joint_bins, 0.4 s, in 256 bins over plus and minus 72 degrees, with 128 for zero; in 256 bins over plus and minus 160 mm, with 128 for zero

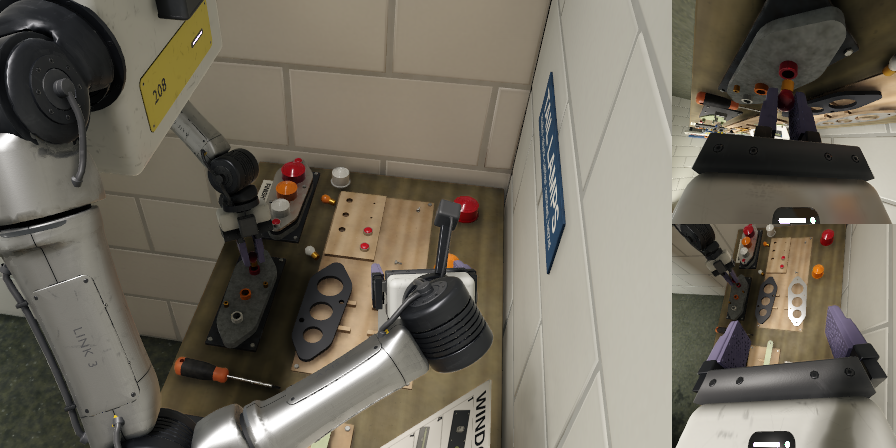R joints 20 30 -27 110 -91 86 -61, 407 -102 378, -21 80 -56, 97 25 -1, 94. L joints -47 18 -17 109 -159 39 -48, 76 165 71, 23 -37 -90, 86 52 1, 18. Torso joints 691. Camera 423 -656 1010, -15 70 -70, 98 20 -1

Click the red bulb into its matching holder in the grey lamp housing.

128 128 128 128 128 128 128 255 129 128 128 127 129 128 128 0 128
